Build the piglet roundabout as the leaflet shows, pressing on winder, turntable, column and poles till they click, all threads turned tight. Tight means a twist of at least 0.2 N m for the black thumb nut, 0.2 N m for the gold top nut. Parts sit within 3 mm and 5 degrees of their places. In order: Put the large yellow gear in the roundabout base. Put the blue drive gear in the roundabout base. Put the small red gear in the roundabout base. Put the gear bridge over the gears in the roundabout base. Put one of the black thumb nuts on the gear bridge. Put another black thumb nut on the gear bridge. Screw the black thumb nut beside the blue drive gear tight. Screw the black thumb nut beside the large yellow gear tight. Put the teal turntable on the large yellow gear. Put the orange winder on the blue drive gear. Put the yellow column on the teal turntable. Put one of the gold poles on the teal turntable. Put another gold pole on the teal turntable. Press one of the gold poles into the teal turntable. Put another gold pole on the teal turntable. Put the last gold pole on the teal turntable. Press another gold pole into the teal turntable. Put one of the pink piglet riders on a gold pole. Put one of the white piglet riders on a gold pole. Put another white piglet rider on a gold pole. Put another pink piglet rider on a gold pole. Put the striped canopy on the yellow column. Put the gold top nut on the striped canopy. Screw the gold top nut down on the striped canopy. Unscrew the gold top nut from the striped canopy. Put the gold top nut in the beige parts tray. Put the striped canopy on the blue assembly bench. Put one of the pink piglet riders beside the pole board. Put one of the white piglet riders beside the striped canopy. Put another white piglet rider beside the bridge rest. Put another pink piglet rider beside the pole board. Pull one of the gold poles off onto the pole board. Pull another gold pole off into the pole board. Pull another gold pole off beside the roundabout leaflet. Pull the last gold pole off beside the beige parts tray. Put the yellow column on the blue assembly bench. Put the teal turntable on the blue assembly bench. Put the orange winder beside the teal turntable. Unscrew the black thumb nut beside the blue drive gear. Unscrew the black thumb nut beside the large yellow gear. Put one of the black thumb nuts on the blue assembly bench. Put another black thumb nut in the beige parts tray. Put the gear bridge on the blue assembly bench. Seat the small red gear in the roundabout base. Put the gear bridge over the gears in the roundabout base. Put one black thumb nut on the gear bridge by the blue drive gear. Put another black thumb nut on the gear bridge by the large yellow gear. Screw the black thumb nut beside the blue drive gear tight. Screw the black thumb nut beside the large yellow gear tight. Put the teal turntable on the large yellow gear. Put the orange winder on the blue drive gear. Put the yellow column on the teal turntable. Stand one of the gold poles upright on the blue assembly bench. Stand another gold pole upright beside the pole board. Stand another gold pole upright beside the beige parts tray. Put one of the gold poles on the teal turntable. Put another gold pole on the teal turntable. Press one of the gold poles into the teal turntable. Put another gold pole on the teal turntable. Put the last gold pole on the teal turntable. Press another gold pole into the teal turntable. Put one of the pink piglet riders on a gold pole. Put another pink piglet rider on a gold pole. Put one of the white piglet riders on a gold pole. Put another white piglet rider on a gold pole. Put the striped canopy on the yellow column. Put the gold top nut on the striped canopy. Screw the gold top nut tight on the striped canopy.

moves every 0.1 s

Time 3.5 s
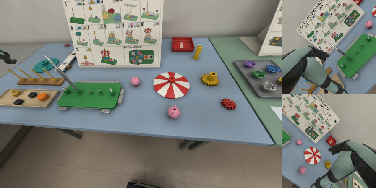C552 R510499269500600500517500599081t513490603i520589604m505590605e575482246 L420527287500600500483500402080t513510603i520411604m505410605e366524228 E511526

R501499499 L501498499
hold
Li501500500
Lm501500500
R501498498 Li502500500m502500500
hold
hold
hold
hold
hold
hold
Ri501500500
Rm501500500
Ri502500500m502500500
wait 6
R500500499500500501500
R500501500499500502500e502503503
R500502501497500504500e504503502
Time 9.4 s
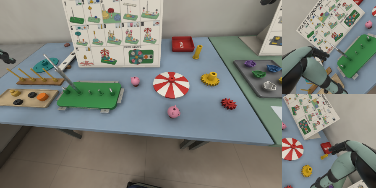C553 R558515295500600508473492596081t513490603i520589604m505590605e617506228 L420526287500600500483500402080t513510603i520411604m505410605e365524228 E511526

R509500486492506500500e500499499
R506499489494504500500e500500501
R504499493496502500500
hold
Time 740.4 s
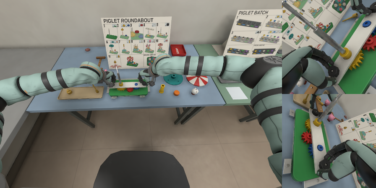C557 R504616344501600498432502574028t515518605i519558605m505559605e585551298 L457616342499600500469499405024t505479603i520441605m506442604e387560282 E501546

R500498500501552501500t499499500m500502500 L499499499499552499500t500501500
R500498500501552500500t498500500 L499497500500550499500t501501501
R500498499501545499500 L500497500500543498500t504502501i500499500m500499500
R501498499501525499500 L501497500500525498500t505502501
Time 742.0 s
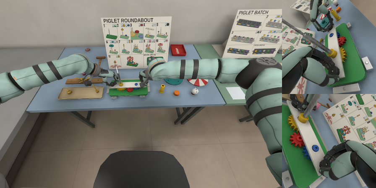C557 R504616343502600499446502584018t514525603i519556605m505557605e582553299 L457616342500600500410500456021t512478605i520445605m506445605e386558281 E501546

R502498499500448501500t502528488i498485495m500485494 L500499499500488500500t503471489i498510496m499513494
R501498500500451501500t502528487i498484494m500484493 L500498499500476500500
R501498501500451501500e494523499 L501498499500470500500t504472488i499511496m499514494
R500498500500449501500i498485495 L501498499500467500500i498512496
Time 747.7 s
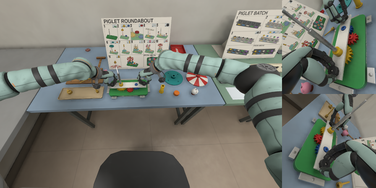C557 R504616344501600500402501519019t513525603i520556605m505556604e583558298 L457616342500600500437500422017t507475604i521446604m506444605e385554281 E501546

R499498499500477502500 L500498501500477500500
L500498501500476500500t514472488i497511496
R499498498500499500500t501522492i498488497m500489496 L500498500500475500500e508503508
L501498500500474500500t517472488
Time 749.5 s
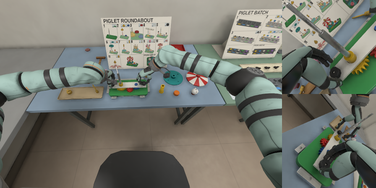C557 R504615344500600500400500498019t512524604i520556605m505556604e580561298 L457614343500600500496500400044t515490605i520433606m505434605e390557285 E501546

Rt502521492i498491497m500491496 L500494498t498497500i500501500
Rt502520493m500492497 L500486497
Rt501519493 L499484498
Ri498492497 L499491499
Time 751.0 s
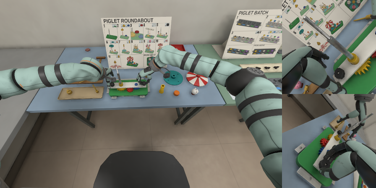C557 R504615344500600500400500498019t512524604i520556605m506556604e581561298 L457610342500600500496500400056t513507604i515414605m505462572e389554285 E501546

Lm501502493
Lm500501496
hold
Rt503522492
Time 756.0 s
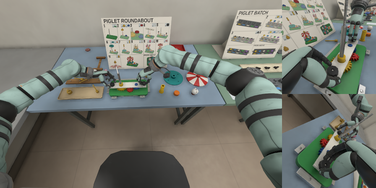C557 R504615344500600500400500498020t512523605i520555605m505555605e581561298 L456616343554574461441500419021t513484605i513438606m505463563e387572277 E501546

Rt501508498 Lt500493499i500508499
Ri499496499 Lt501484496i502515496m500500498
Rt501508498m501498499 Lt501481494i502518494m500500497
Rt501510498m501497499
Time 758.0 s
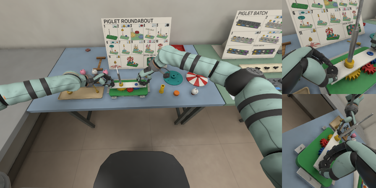C557 R504616344500600500400500498020t512523604i520556605m505556605e580561298 L456616343566575494493499400009t509475603i515444605m505462553e378557272 E501546

Rt502514496i499493498m500494498 L500500499501489500500t510467483
L499500500
Le501502501
hold
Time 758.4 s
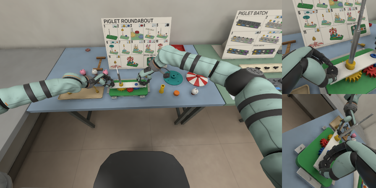C557 R504616344500600500400500498020t512523604i520555605m505555605e580561298 L456616342566575498499499400009t508475603i515444605m505462553e378560270 E501546

hold
L500500499501493500500t513467483i505535480
L500501498501487500500t513463480i506538476
L500500499501485499500t514463479i507539475
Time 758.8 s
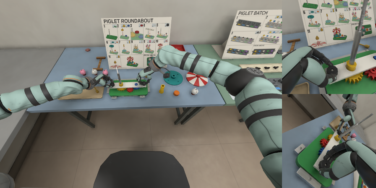C557 R504616344500600500400500498020t512523604i520555605m505555605e580561298 L456616342566575505509499400009t508474603i515444606m505462553e377564267 E501546

L500500499501485499500
L500501499501484500500
L500501499501485500500
L499501499501490500500
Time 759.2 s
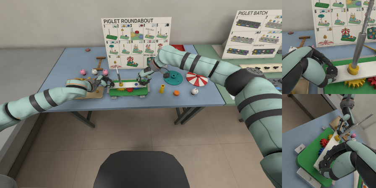C557 R504616344500600500400500498020t512523604i520555605m505555605e580561298 L456616342565574517528499404008t507474602i515444606m505462553e378573264 E501546

L499501500t517463479
hold
hold
L500500499501492500500
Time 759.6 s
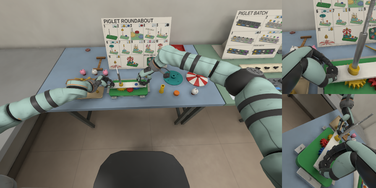C557 R504616344500600500400500498020t512523604i520555605m505555605e580561298 L456616342564574519530499405009t510475603i514444605m505462553e378574264 E501546

L500500499501486500500
L500500498501484500500t515462478
L501499498500484500500
L502499498500484500500t510460476i509537477
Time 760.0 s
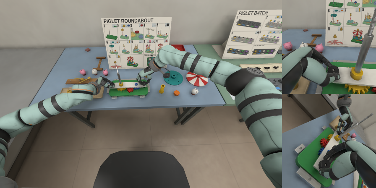C557 R504615344500600500400500498020t512523604i520555605m505555605e581561298 L456617342558574534551500414010t517477604i513446604m505462553e382582262 E501546

L502498497500484500500i509535479e514518505
L503498497500485500500
L503498498500485500500
L506499496500485499500t496476485i508535477e524527501
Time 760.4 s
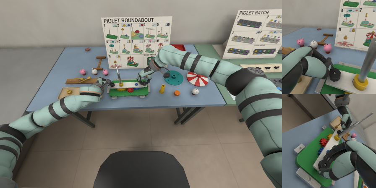C557 R505615343500600500400500498020t513522605i520555605m505554605e582561297 L455616342548574546569500428000t525442585i514455602m505462553e388590263 E501546

L508497493500486499500t492501505i506528483e529533497
L508497492500486500500t492508509i505524486e533534494
L508498493500487500500t490530517i498492504m500501507e534531494
L507498494500492500500t491531515i499492503e523519497
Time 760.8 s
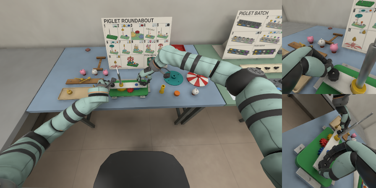C557 R504616344500600500400500498020t513522604i520555605m505554605e581561297 L456616342539574555582500443000t521451596i513449605m505463556e400603261 E501546

Lt491528513i499492502
Lt494518506
L502502499t493516505m500500502
L500499500500500500500t492517505i500502500
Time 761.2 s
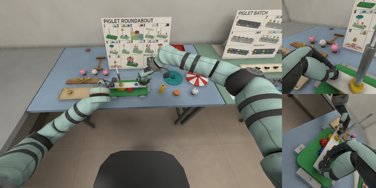C557 R504615344500600500400500498020t512523604i520555605m505555605e580561298 L456615342538574556583500444000t520462600i513444606m505463560e402605261 E501546

Lt489520505i500504499m500500502
Lt487522504
Lt487522504
Lt486523504m500500501
Rt502515496m500494497 L504500497499501501500t486530503i500495500
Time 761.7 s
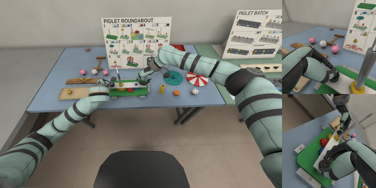C557 R504615344500600500400500498020t512523604i520555605m505555605e581561298 L455615343537574556583501444000t518465601i513448605m505463562e402604261 E501546

L504496497497504502500t485538501i500490500
L503494498495507504500t485541497i500487500
Rt503517495i499492498m500493497 L502491500494510507500t497516498
Rt503519494m500492497 L502491500493513509500t505493500
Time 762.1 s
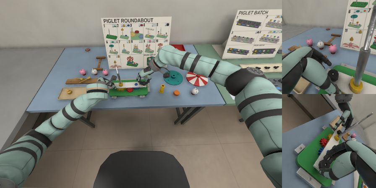C557 R504615344500600500400500498020t513523604i520555605m505555605e580561298 L456613342538579548577502436042t503504602i513436605m505463562e401602264 E501546

Ri499491497 L501492499493514509500t508484502e490482514
Rt502518494 L501492499492514509500t505487501e490481514
Rt502517495i498491498 L502493500492514509500t504493500e494483513
Ri498492498 L502493500492513509500e496484513
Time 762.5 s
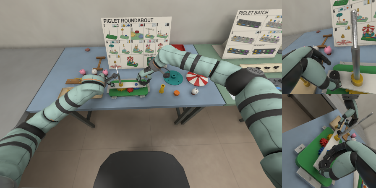C557 R504615344500600500400500498019t513523604i521555605m506555605e581561298 L457611341534589530561504421027t511489604i513434605m505463562e397595269 E501546

L502493499492513509500
R500499499t502516496m499493498 L502492500492513508500
Rt502515496i499492498 L502493500493513507500
Rt502514496i499493498m500494498 L502494499495510506500
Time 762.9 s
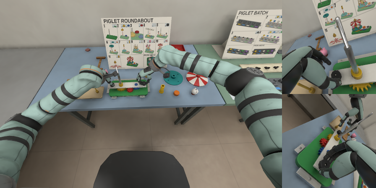C557 R504615344500600500400500498020t513523605i520555605m505555605e580561298 L457609341526596514544501410026t513487604i513434605m505463562e396589274 E501546

Rt502513496i499494498m500495498 L501496499497505504500
Rt502511497m500496498
Rt501510498i499495499m500496499
Rt501512497i499494499
Rt502516495i499492498m500494498
Lt500503501i501495501m500500506
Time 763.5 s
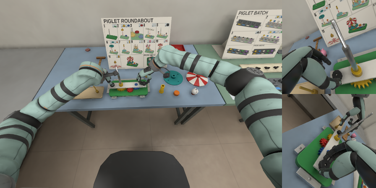C557 R504615344500600500400500498020t513523604i520555605m505555605e580561298 L457608341523597510540500408026t513487604i513434605m505463562e396587276 E501546

Rm500493497 Lt500511501i503487501m499494523
Lt500519500i504483500m499472538
Lt500520499i505484499m500453536
Li503489498m501457520
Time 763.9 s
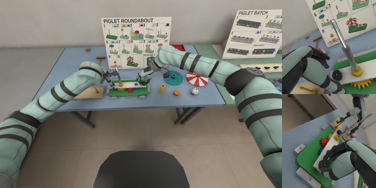C557 R504615344500600500400500498019t513523604i521555605m505555605e580561298 L457608341523597510540500408071t512507604i517415606m505431604e396587276 E501546

Li503493498m501470505
Li502497499
hold
Lm500498500
Rt501514496m500494498
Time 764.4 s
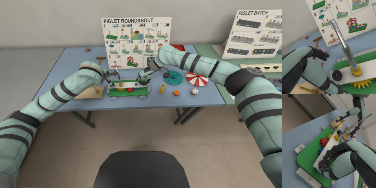C557 R504615344500600500400500498020t513523604i520555605m505555605e580561298 L457608341523597510540500408080t512510603i520411604m505411605e396587276 E501546

Ri498493498
Rm500495498
Rt501513497 L501499499500501500500t500495501i500504501m500501500
L501499499500507501500t500488501i500511501m500507500
L500499500501513502500t500484501i500515501m500512500
L500499500501517503500t500486501i500512500m500511500
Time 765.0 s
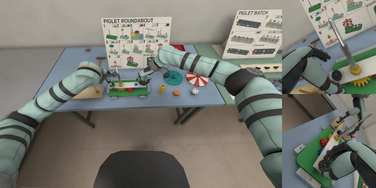C557 R504615344500600500400500498020t513523605i520555605m505555605e580561298 L458608341523597508530501405068t513500604i520421605m505417605e394586275 E501546

L500498500501518503500t500487500i500511500m500512500
Rt501512497i499494499m500496499 L500498500502518503500t500488500i500512500m500512500
L500499499502518503500t500495500i500510500m500512500
L500499499501518503500t500496500i500505500m500510500
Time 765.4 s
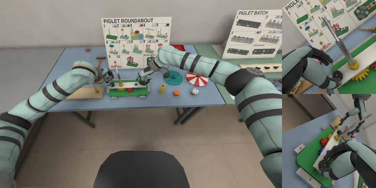C557 R504615344500600500400500498020t513523605i520556605m505555605e580561298 L457609341519598504503504400040t512486605i520435605m505432606e391584273 E501546

Rt501510498i500495499m500496499 L500499500501518503500t500497500i500503500m500505500
Rt501508498m500497499 L500499500501517502500i500503499m500502499
Rt501507498i500496498 L501499499501517502500t500501500i500501500m500501500
Rt501506499i499497499m500498499 L501498499501518503500t500497500i500502500m500502500
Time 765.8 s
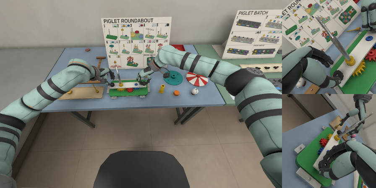C557 R504615344500600500400500498020t513522605i520555605m505555605e580561298 L458609341516599501476505403034t512484605i520439605m505437605e388581272 E501546

L500499500501518503500t501488498i500505500m500507499
Rt501510498i499496499m500497499 L501499500501518503500t500499500i500499500m500501500
Rt501515496i499493498m500494498 L501499499501518503500i500498500m500499500
Ri499492498 L500498499501518503500
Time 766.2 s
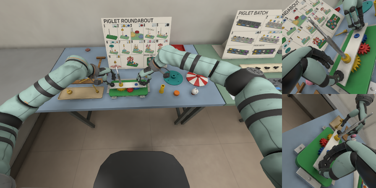C557 R504615344500600500400500498020t513523605i520556605m505555605e580561298 L457609342511599499449504414029t513481604i520439605m505440605e387579273 E501546

Ri499493498 L500498499501518503500
Rt501513496 L501499499501518503500
Rt501513497m500495499 L501499500501517503500
Rt501512497 L501499500502517503500
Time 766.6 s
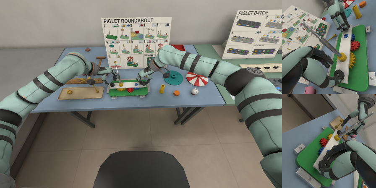C557 R504615344500600500400500498020t513523604i520555605m505555605e580561298 L457609342506600498428503431033t512483605i520438605m505438605e388577274 E501546

L501499499501518503500
Rt501511497i499494498m500496498 L500499499501518503500
Rt501510498i499495499 L500499499501517503500
Rm500497499 L501499499501512502500
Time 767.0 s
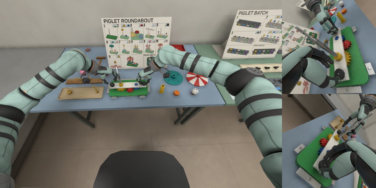C557 R504615344500600500400500498020t513523605i520555605m505555605e580561298 L457609342501600499412500453033t512483605i520438605m505438605e390576277 E501546

Rt501511497m500496499 L501498499
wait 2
Rt501510498m500496499
hold
L500501499500500501500
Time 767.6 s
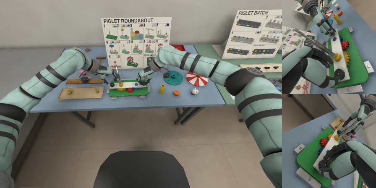C557 R504615344500600500400500498020t513523605i520556605m506555605e580561298 L457609342500600500410500456033t512483605i520438605m505438605e390576277 E501546

L500508500
Rt501509498i499496499m500497499 L500513500
Rt501507498 L500512500
Ri500497499m500498499 L501508499
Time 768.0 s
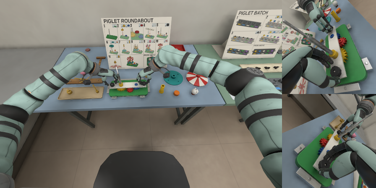C557 R504615344500600500400500498021t513522605i520556605m506555605e580561298 L457614342500600499410499457033t512483605i520438605m505438605e391578277 E501546

L501504499
Rt501509498i500496499m500497499
Rt501514496i499493498m500495498
Rt501518495i498491498m499492498
R500499499500501500500t501511498i499495499m500495499
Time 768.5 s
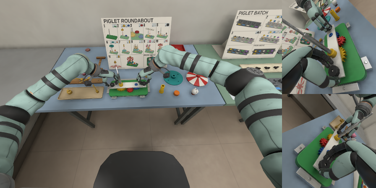C557 R504616344500600500400500498020t513523604i520555605m505555605e580561298 L457616342500600500410499457033t512483605i520438605m505438605e391579277 E501546

R500498499500504500500t500501500i500499500m500499500
R501499499500513500500t500499500i500501500m500502500 L500498499
R501499499500532499500t500498500i500502500m500502500
R501499499500546499500t501498500i500503500m500503500
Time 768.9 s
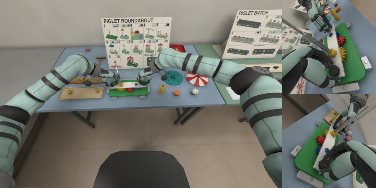C557 R504616344501600500403501523024t512521605i520557605m505557605e584558297 L457616342500600500410500457033t512483605i520438605m505438605e391579276 E501546

R501499497501548500500t501497500i500503500m500503500
R500498497501546501500i500503500m500503500e501498500
R499498498500548501500
R500498500501551500500m500502500
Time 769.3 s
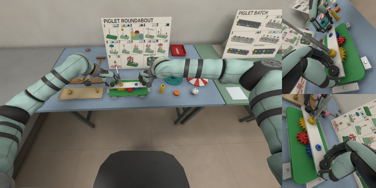C557 R504616344500600499443501582029t513518605i520560605m505560605e585554298 L457616342500600500410499457033t512483605i520438605m505438605e391579277 E501546

R500498500501553500500
R500498499501549499500
R500497499501530499500
R500498499501511499500
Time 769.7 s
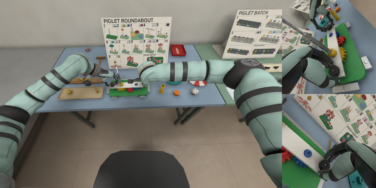C557 R504615344499600500505500600030t513518605i520561605m505561605e575555301 L457616342500600500410500457033t512483605i520438605m505438605e391579277 E501546

hold
hold
hold
hold
Rt500506500i500495500m500495500 Lt500494500i500505500m500505500
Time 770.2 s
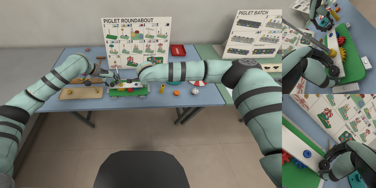C557 R504615344500600501507500600030t513518605i520561605m505561605e573555301 L457616342500600500410500457033t512483605i520438605m505438605e391579277 E501546

R501498499 L501498498501499500500
R501498499499500500500t500506500i500495500m500495500 Lm500505500
R501498499499496500500t500504499i499499499m500499499 Lt500495500i500505500m500505500
R501498499500477500500t501513496i499495498m500495497 Lt501500500i500505500m500505500
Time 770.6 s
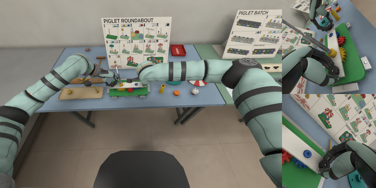C557 R504615344500600500505500600022t513522605i520556605m505557606e574555301 L457616342500600500410500456023t512478605i520443605m505443605e391579276 E501546

R501499498500457500500t502522492i498491497m500490496 Li500501500m500501500
R502499499500447500500t502526490i499489497m499488496 Lt501490497i499504499m500504498
R502498499500445500500i499488496m499488495 L501499499500498500500t502478493i499508497m500508496
R501498499500447501500 L500499499500487500500t503472489i498512496m499512494
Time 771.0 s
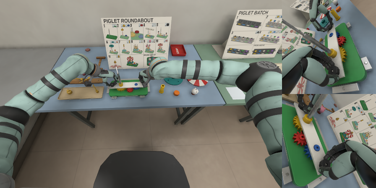C557 R504616344502600499437502577018t515525604i520555605m505556605e585555298 L457616342500600500411500455020t513478604i520445605m505445605e390579276 E501546

R501498500500449501500t500523490m500488495 L500498499500475500500e498504494
R501498501500449501500i498489497 L501498499500469500500i498512496m499512495
R500498500500449502500 L501498499500467500500
R500498499500464503500 L501498499500466500500
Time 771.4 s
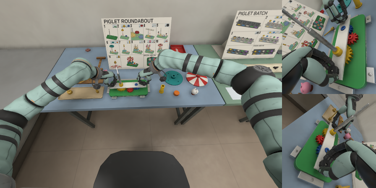C557 R504616344501600500401501511018t515525604i520555605m505556604e582560298 L457616342500600500439500421018t512476604i520445605m505445605e389581274 E501546

R500498499500485502500 L501498500500466500500t503475490
L501498499500465500500
Rt499524491 L501498499500463501500e518513510
L501498499500462501500
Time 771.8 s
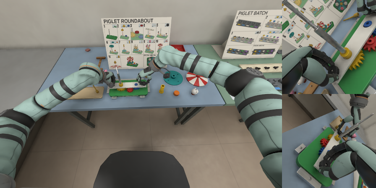C557 R504616344500600501400500498018t515525604i520555605m505556604e581562298 L457616342500600499488499401018t512476604i520445605m504445605e394584276 E501546

L501498499500462500500
Rt498523491m500489496 L500498499500462500500
Rt498522492i499490497m500490497 L500498499500463501500
Rt498521492i499491497 L501498499500475501500
